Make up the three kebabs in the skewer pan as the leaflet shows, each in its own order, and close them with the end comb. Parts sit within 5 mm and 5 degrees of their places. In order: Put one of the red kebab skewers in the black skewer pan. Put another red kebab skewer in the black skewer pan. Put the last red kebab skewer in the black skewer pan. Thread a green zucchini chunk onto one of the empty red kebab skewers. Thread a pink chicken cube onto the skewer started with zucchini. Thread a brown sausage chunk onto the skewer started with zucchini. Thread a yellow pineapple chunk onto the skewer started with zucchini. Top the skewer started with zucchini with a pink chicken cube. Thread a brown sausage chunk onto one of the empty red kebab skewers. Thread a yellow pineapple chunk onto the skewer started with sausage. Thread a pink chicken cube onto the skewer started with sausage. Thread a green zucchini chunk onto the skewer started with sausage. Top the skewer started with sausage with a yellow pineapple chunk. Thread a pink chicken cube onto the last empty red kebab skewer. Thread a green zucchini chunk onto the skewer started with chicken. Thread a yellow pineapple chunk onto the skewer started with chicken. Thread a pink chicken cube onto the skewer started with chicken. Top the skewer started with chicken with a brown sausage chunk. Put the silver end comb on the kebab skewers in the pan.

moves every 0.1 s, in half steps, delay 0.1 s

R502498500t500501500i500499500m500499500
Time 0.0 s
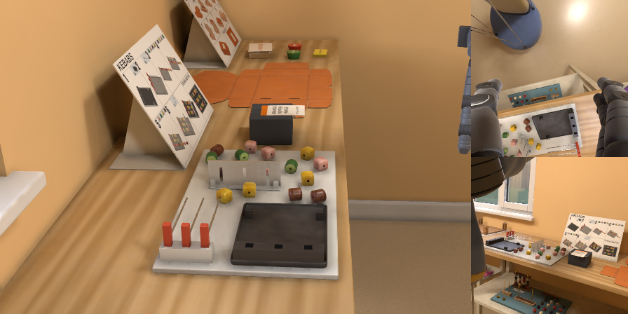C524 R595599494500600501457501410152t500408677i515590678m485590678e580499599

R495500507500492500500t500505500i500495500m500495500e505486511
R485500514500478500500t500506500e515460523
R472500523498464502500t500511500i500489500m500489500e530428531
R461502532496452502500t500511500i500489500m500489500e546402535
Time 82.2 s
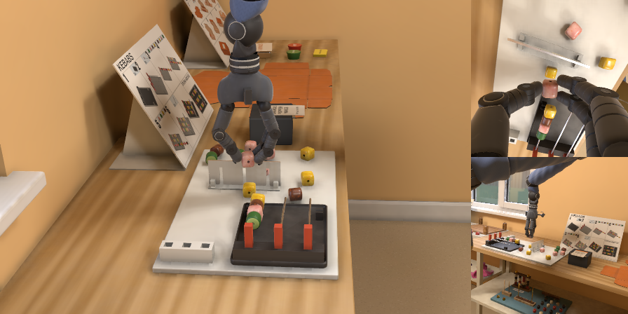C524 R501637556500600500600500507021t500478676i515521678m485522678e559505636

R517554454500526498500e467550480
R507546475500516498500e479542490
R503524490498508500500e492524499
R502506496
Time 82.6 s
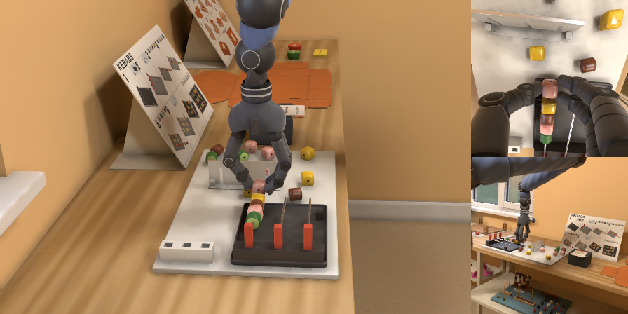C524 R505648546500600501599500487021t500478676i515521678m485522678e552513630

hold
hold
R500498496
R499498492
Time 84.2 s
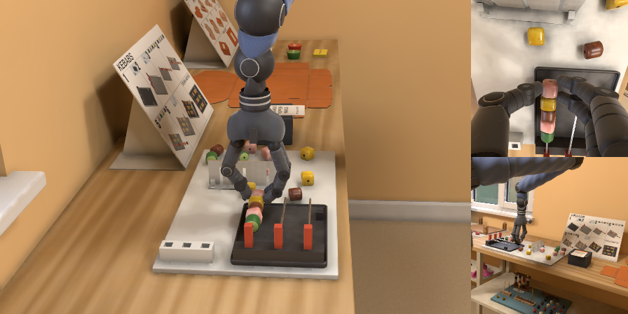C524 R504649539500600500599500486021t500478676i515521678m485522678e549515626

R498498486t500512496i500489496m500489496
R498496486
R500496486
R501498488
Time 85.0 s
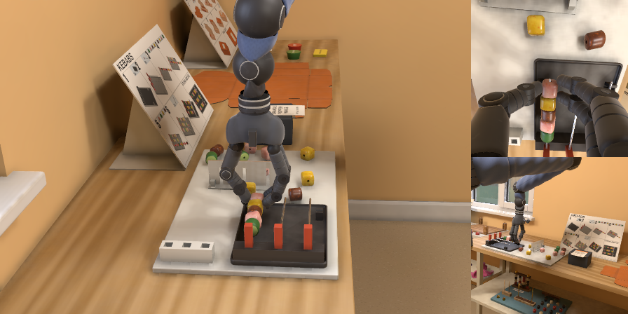C524 R504649535500600500599500486021t500478676i515521678m485522678e547516623

R502498496
hold
hold
hold
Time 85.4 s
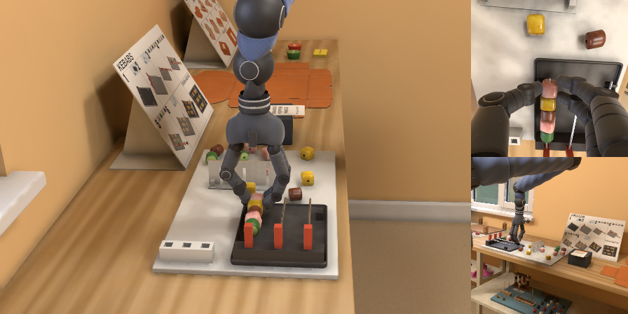C524 R504649535500600500599500486021t500478676i515521678m485522678e547516623

Rt500510497i500491497m500492498
Rt500504499i500497499m500497499
Rt500499500i500501500m500501500
Rt500498500i500502500m500502500
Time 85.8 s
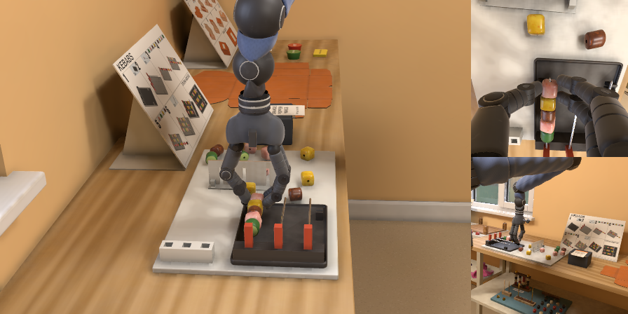C524 R504649535500600500599500486021t500478677i515521678m485522678e547516623

Rt500497500i500503500m500503500
Rt500497500i500503500m500503500
Ri500503500m500503500
Rt500498500m500501500
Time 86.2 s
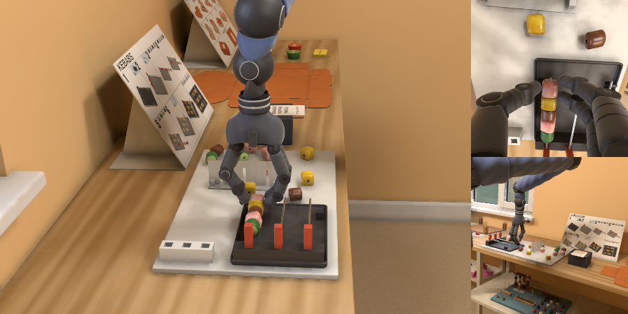C524 R504649535500600500599500486028t500474677i515524678m485525678e547516623

hold
Rt500499500i500501500
R502498500t500499500
R503496510
R507492521t500504500i500496500m500496500
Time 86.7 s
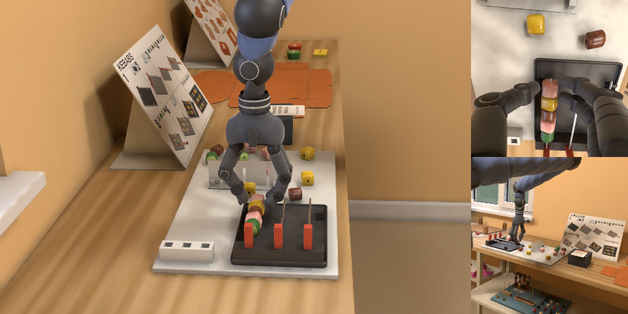C524 R504649535500600500599500486032t500472677i515527678m485527678e547516623

R511492529t500503499i500498499m500498499
R515492528t500507498i500495499m500495499
R517494510t500501500i500499500m500499500
R519498490t500505498i500496499m500496499e500496496
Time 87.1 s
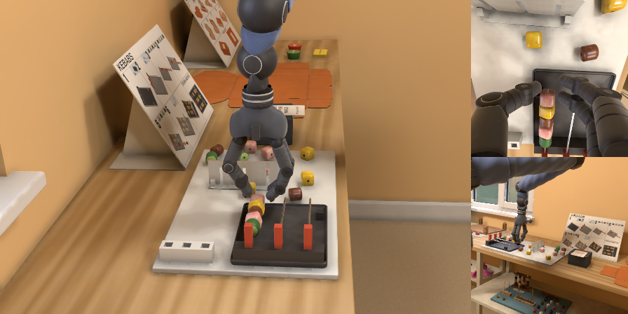C524 R506648541500600500599500486026t500476676i515524677m485524677e551515629

R512500481t500500501i500499501m500499501
R502498480t500502500i500498500m500498500
R498498480t500506499i500495499m500495499
R498498480t500499501i500500501m500500501
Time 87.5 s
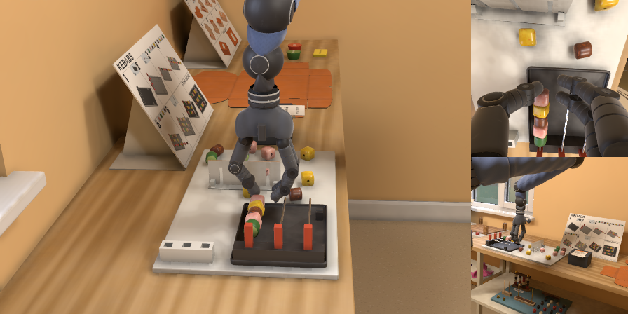C524 R508648539500600500599500486021t500478676i515522678m485522678e550514627

R500498480i500501500m500501500
R500498482t500495502i500502501
R501498488t500496501i500501500m500501500
R499498494t500498500
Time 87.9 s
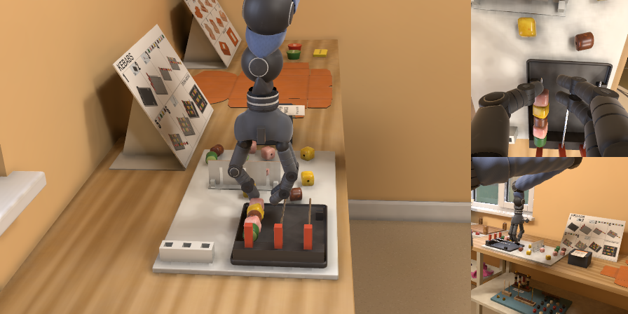C524 R508648535500600500599500486021t500478677i515521678m485521678e548514624

Rt500500499
hold
Rt500501500
hold
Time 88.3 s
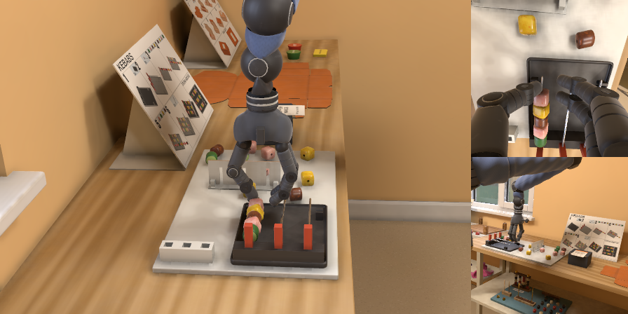C524 R507648535500600500599500486022t500477676i515521678m485521678e548514624

R502496498i500501500m500501500
R502478498500504500500
R504462500500510500500t500497500i500504500m500503500
R514466513500528498500t500496500i500504500m500504500
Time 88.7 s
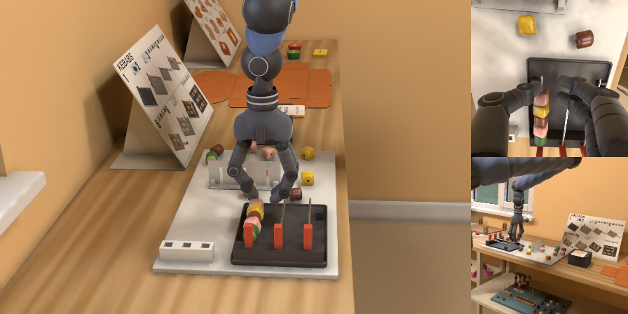C524 R507646534500600500599500484022t500477677i515522678m485522678e548513624

R525480525499548494500t500497500i500503500m500503500
R530490531499558494500t500495500i500504500m500505500e521516544
R530496533497562494500e526516547
R532498533497562494500i500503500
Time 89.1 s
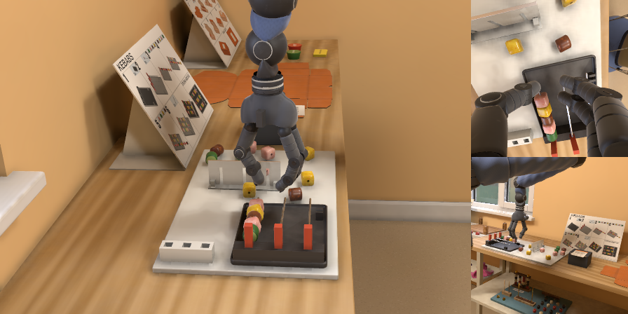C524 R512641539502600499589498454030t500473677i515526678m485526678e553513631

R534498532497560494500
R532500533498560496500
R532506533496560496500
R530514529496560496500e537530556
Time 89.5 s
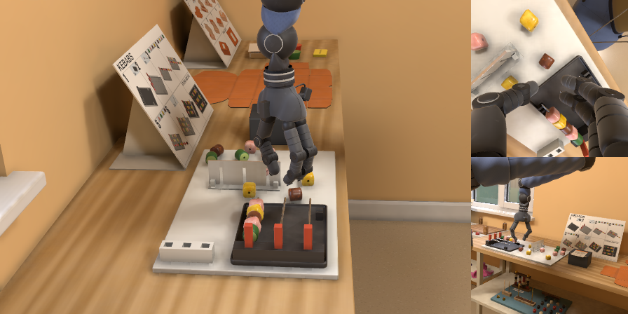C524 R519641547503600495558494419036t500470677i515528678m485529678e560518643

R525520525496558496500
R516520514498548498500
R509518505498534498500
R504510500498518500500
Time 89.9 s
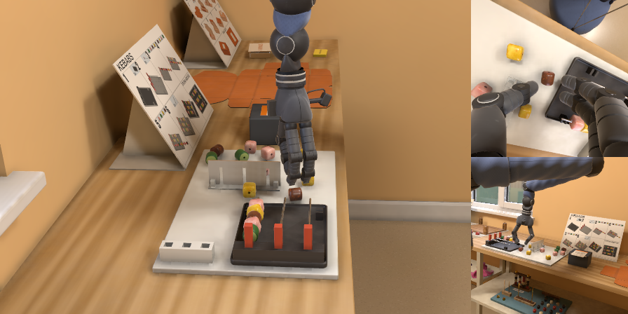C524 R524645553502600491519490402036t500470677i515529678m485529678e566525653

hold
R502498498
hold
R500500498
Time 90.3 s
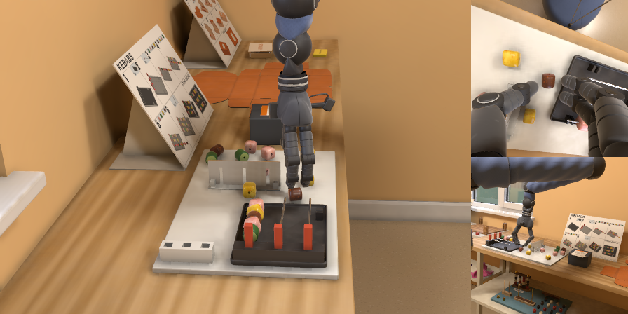C524 R524647553501599489512489401036t500470677i515529678m485529678e567527655

R500516498
R502534498
R502538498
R500530498e496520498
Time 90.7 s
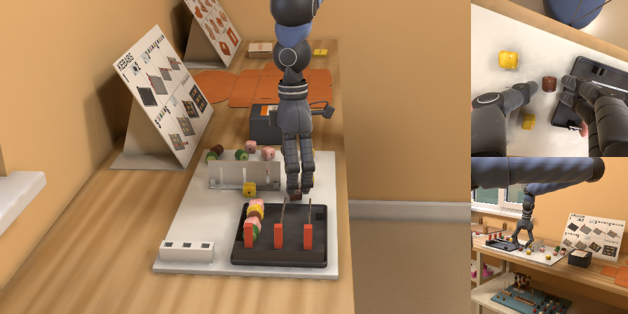C524 R524652553501599489512489401036t500470677i515529678m485529678e566530655

R502516498
R502504498
hold
Rt500504500i500496500m500497500
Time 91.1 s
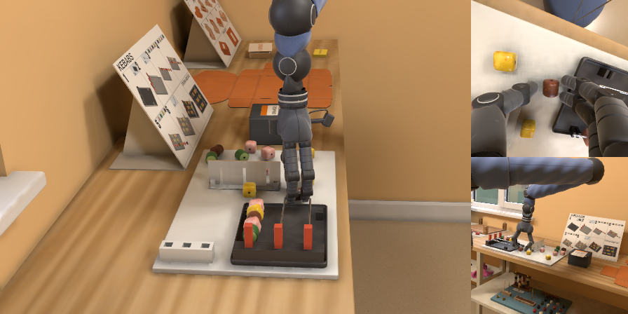C524 R524655553501599489512489401036t500470677i515529678m485529678e566532655

Rt500505500i500495500m500495500
Rt500505500i500495500
Rt500505500i500495500m500495500
Rt500505500i500495500m500495500
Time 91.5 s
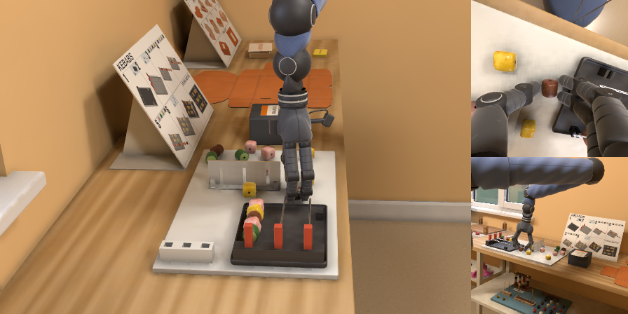C524 R524655554501599489512489401027t500475677i515524678m485524678e566532655

Rt500501500i500499500m500499500
Rt500505498i500497499m500497499
Rt500510496i500493497m500493497
Rt500514494i500489496m500490496
Rt500513495
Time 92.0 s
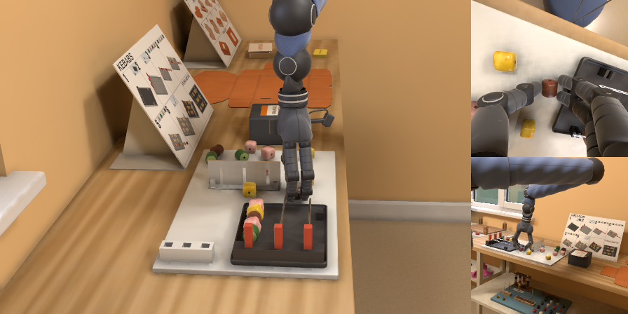C524 R524655554501599489512489401023t500477677i515523678m485523678e566532655

Rt500513495m500490497
hold
hold
R502480498502496500500
R502464496502486500500
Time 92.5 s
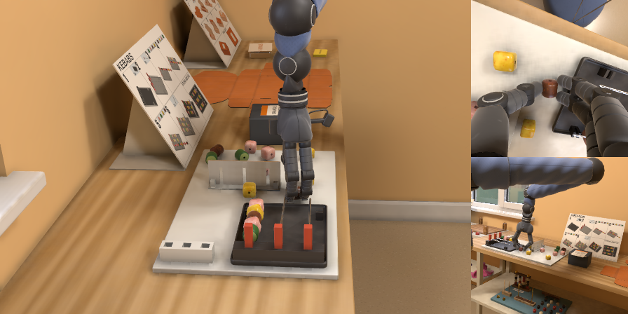C524 R524655553501599489512489401022t500478676i515522678m485522678e566532655

R499462494502466500500
R497470492504448502500
R493476489506442501500e480462468
R492480485506440501500e478462464
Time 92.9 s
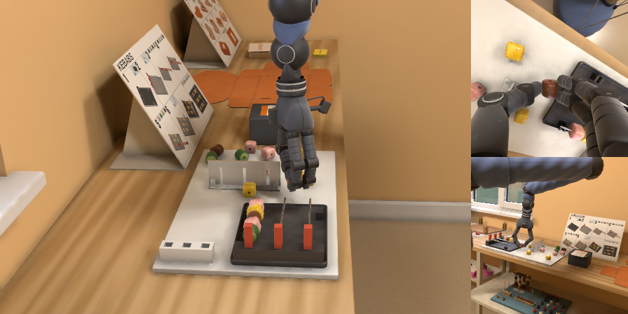C524 R524648553503600492535491407022t500478676i515522678m485522678e565526652

R488486481504438504500e480470466
R487492477504438504500e478478464
R487496477504440504500e478482466
R489502477505440505500e478486466
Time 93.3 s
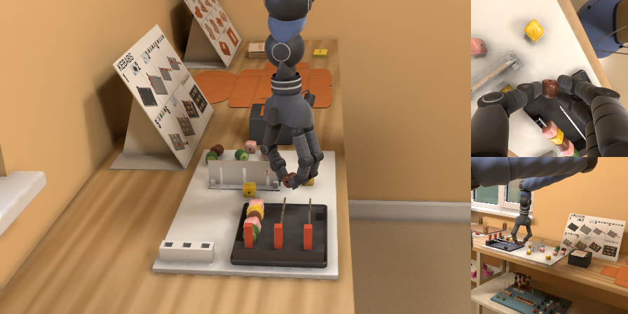C524 R521646550504600497574495433022t500478676i515522678m485522678e560519644

R491508477503440506500e480492468
R493510477502444504500e483494474
R496510480500456504500e488498479
R498510484500472504500
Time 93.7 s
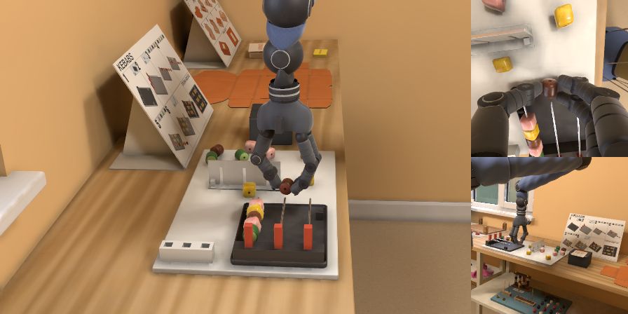C524 R519648545502600500596499472022t500478676i515522678m485522678e555516636

R501506492500486502500
R502500496
hold
hold
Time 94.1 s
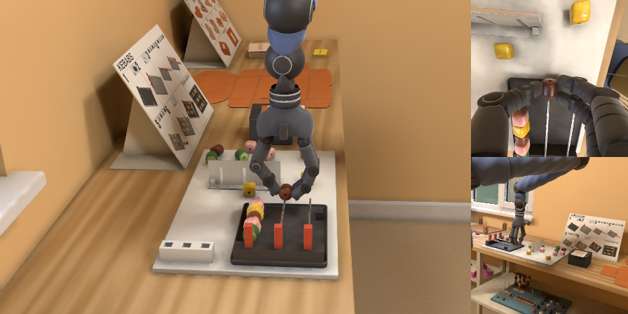C524 R519649544500600500599500485022t500478676i515522678m485522678e554515634

hold
R499498492
R499498488
R498498486
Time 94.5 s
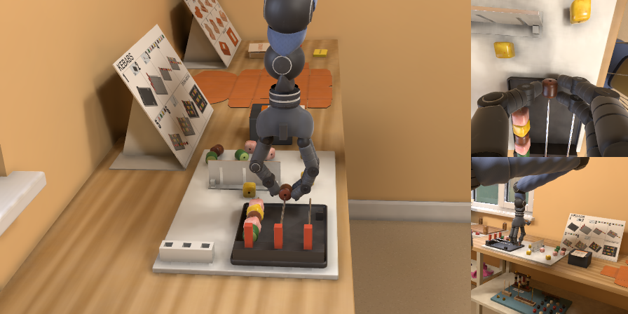C524 R518649543500600500599500485022t500478676i515522678m485522678e553516634

R500496486
R500496486
R498498486
R498498486
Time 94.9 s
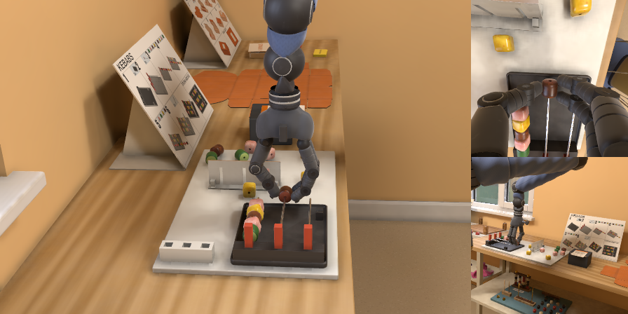C524 R518649540500600500599500485022t500478676i515522678m485522678e552516632

R499498488
R501498488
R500498486
R498498486
